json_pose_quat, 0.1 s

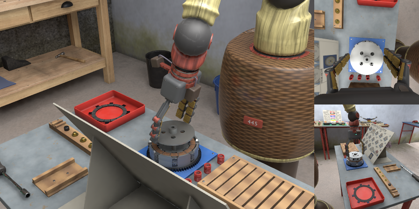R 473 -126 92, -6 -28 -96, -100 8 4, 112. Camera 1154 331 620, -71 -51 -49, -57 82 -3
{"arm": {"position": [0.473, -0.126, 0.092], "rotation": [0.116, 0.674, -0.725, 0.082], "gripper": 0.112}}

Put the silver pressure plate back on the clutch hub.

{"arm": {"position": [0.472, -0.126, 0.088], "gripper": 0.100}}
